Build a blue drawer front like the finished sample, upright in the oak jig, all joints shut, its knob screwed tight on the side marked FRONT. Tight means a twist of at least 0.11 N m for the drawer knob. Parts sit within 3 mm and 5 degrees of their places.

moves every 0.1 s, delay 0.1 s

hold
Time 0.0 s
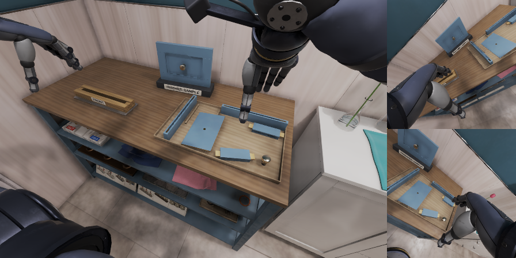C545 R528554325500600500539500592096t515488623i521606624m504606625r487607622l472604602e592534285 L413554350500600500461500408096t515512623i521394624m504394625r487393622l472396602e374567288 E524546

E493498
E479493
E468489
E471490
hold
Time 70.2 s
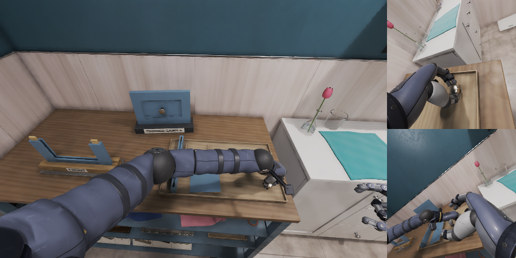C543 R601602296410520539538488592062t515508624i524585625m507585625r490540566l479539560e605608182 L575656340500600500411500454024t515475624i524436626m506435625r490460565l479461559e475596318 E516543

L500486500i498510497m499508497r500500497l501500497
L499480500t502484496m499509497r500500497e498487509
L499477500r500500497l500500498e498484510
L500478500m500508497r500500497l500500498
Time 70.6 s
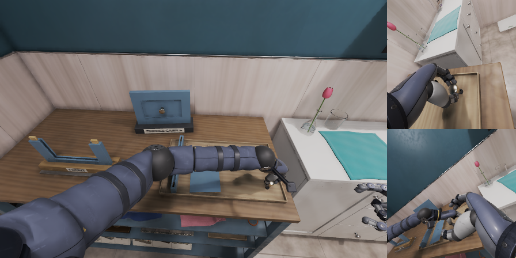C543 R601602296410519539538488592062t515508624i524585625m507585625r490540566l479539560e605608182 L575651340500600500411500454022t514473624i524437626m506435625r490460561l479461556e474593320 E516543

L500482500
L500490500r500499497l500499498
L500497500
hold
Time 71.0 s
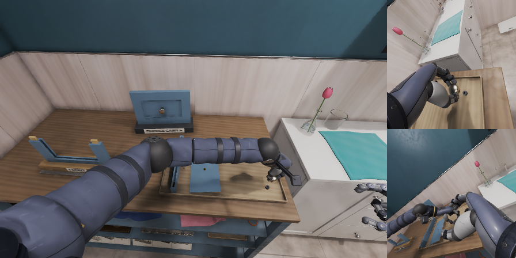C543 R601603296410520539538487592062t515508624i524585625m507585625r490540566l479539560e605608182 L575644340500600500411500454022t515474624i524437626m506436625r490460559l479460554e473589322 E516543

Lr499499499l500499498
L499500501500499500500
L495500507498496502500
L489500516495493503500r500498499
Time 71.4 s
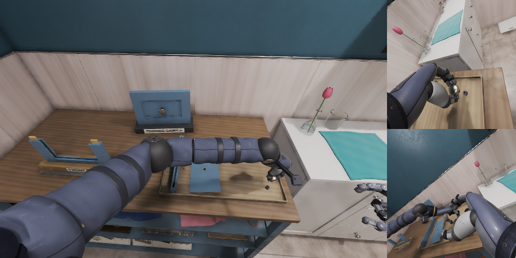C543 R601603296410520539538488592062t515508624i524585625m507585625r490540566l479539560e605608182 L575644340500600500412500453022t515474624i524437626m506436625r490459557l478459551e473589322 E516543

L484500525492490504500
L480501530491488505500
L479501532490486506500
L479500532490485506500
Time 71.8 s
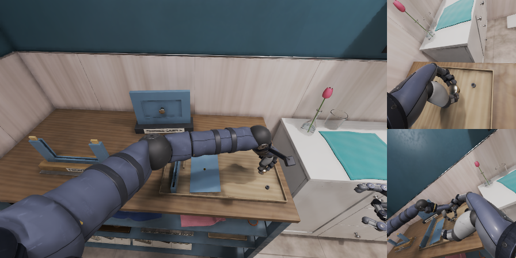C543 R601603296410520539538488592062t515508624i524585625m507585625r490540566l479539560e605608182 L567644351494599487421487440022t515474624i524437626m506436625r490457556l478459551e473587323 E516543

L480500530491485506500e508484505
L481501527491485506500e508479505
L482499525492484505500t502483496i499510497m500508497e508481504
L483499522493483504500t502484496e507488501
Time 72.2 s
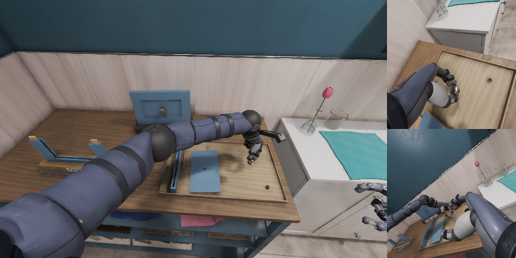C543 R601602296410520539538488592062t515508624i524585625m507585625r490540566l479539560e605608182 L558644363491595470438471427022t515474624i524437626m506436625r490457556l478459551e475581324 E516543

L484499519495483504500
L486499515495483503500
L487499512496483503500
L487499510497482503500
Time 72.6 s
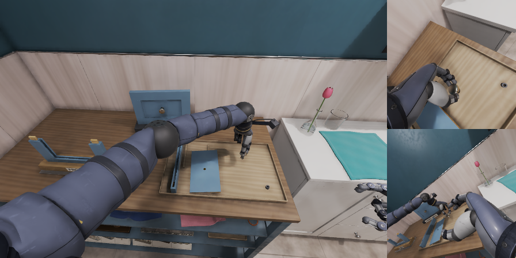C543 R601602296410520539538488592062t515508624i524585625m507585625r490540566l479539560e605608182 L552644370495592460461462417022t515474624i525437625m507436625r490457556l478459551e478577324 E516543

L487499508498482503500
L487499506498482503500
L487499503499482503500
L487499502499482502500
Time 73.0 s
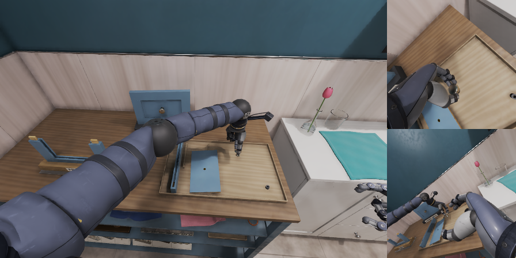C543 R601602296410520539538488592062t515508624i524585625m507585625r490540566l479539560e605608182 L547644373503590457486457411022t515474624i525437625m507436625r490457556l478459551e477577325 E516543

L486499500500482502500
L486499499500481503500
L485499497501481503500e486497505
L484499496502482503500
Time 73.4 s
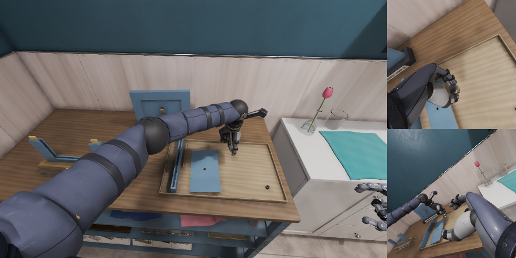C543 R601602296410520539538487592062t515508624i524585625m507585625r490540566l479539560e606608182 L541643373512590459514458411022t515474624i525437625m507436625r490457556l478459551e472577327 E516543

L483499495503482503500
L481499494503482503500
L480499492504483503500
L479499491505483504500
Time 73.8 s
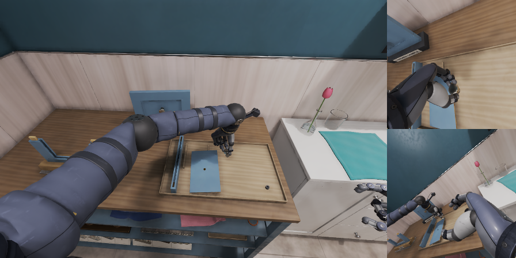C543 R601603296410520539538487592062t515508624i524585625m507585625r490540566l479539560e605608182 L535643371517593466536462415022t515474624i525437625m507436625r490457556l478459551e464577329 E516543

L477500490505483505500t503484496
L476500489506483505500t503481495i497511496m499509496
L475500488506484505500t503479494i497512496m499510496e485498503
L475500488506484505500t503477493i497513496m499511496
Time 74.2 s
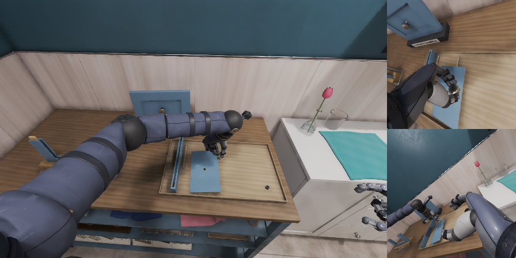C543 R601603296410519539538487592062t515508624i524585625m507585625r490540566l479539560e605608182 L524643367518597481562474426022t515474624i524437625m506436625r490457556l478459551e456578330 E516543

L475500488507484505500m500510496
L476501488507484505500
L478505489506485505500t502477493i498513495
L482510491505487504500
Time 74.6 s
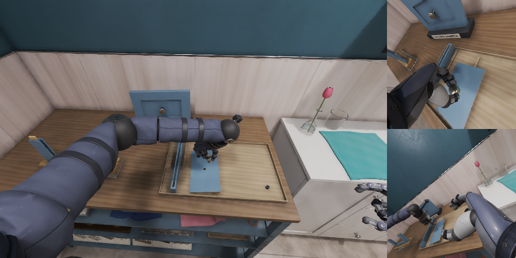C543 R601602296410520539538487592062t515508624i524585625m507585625r490540566l479539560e606608182 L514643363515599494578485439022t515474624i523437626m506436625r490457556l478459551e450578331 E516543

L491516495502493503500t502480494i499511496m500508496
L499520498t501483496i499509497m500506497
L502513500500500500500
hold
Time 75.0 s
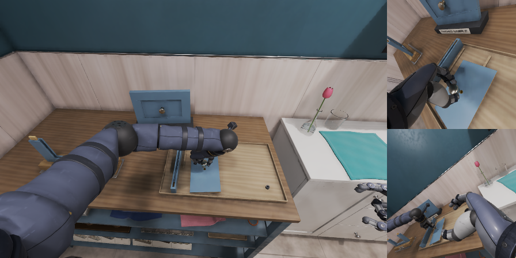C543 R601602296410520539538488592062t515508624i524585625m507585625r490540566l479539560e606608182 L510651360511599499585490448022t515474625i524438625m507436625r490457556l478459551e450582329 E516543

hold
hold
hold
L501505500
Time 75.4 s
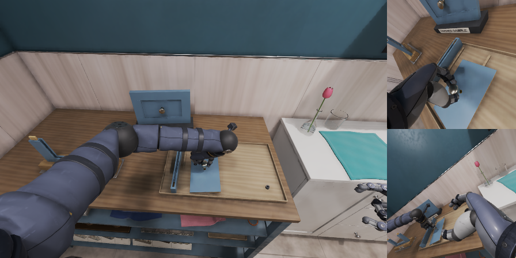C543 R601602296410520539538487592062t515508624i524585625m507585625r490540566l479539560e606608182 L510651360511599500585490448022t514474625i524438625m507436625r490457556l478459551e450583329 E516543

L502510500
L502511500
L501508500
L500505500
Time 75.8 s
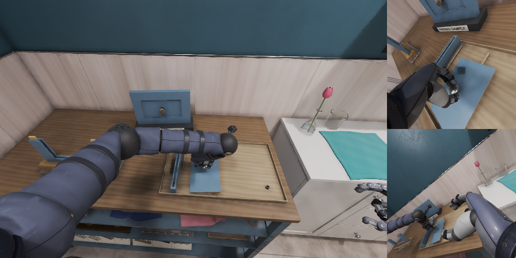C543 R601602296410520539538488592062t515508624i524585625m507585625r490540566l479539560e605608182 L510654360511599500585490448022t514474625i524438625m507436625r490457556l478459551e451585328 E516543

L500502500500501500500t503482495i498510497m499508497
L501502500500507500500t504480494i498511496m499509497e497496502
L501502500501514500500t504477493i498512496m499510496
L500502499503525500500i498513496
